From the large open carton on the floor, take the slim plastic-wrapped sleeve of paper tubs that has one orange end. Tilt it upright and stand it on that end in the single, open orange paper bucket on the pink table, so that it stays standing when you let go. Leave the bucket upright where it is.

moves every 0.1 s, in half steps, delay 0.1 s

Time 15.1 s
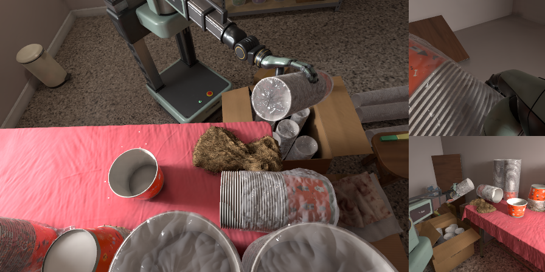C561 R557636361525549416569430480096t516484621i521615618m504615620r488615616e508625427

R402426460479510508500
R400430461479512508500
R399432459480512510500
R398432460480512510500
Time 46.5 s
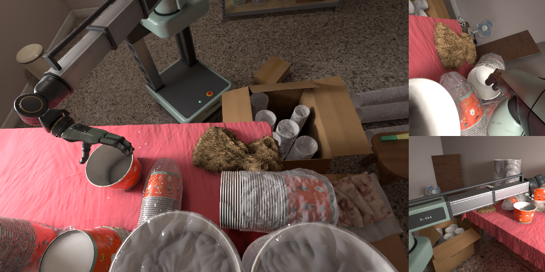C561 R411636306514583446599492512096t515464607i521629607m504630608r487631605e382597352

R621506469521516519500
R621508469521516519500
R618508469518514519500
R609508473517514517500
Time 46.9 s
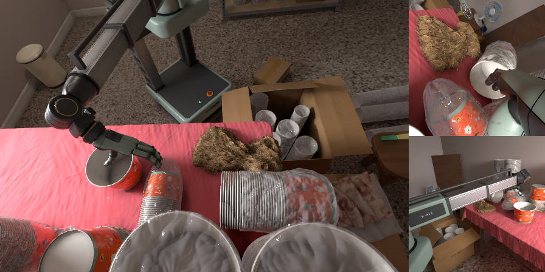C561 R432638301497590457600503501096t515464607i521629607m504630608r487631605e407592344

R596508475514512517500
R573506482512512513500
R552502487508510511500
R528500495
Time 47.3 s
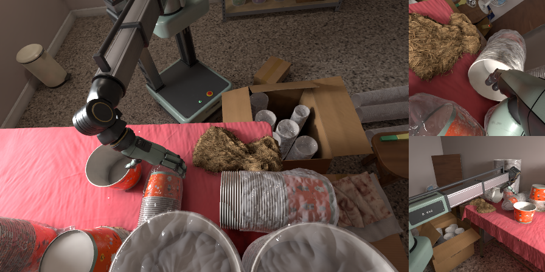C561 R448640297485593467599514494096t515464607i521629607m504630608r487631605e428590337

R512500499502502503500
R503500500
hold
R500498500
hold
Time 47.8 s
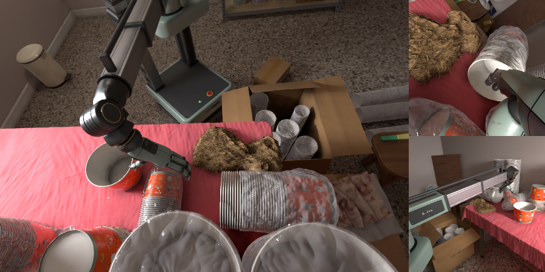C561 R450640296483593469598516493096t515464607i521629607m504630608r487631605e433590336

hold
hold
R498498501
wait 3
R498512494
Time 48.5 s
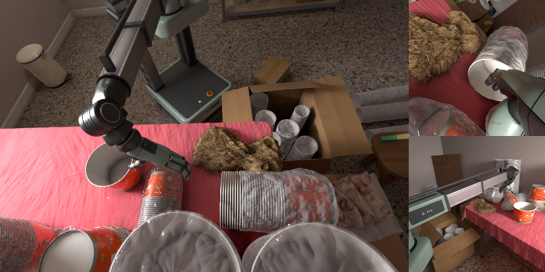C561 R450640296483593469598516493096t515464607i521629607m504630608r487631605e433589336

R495528489
R490546483
R489556481500498500500
R486564478
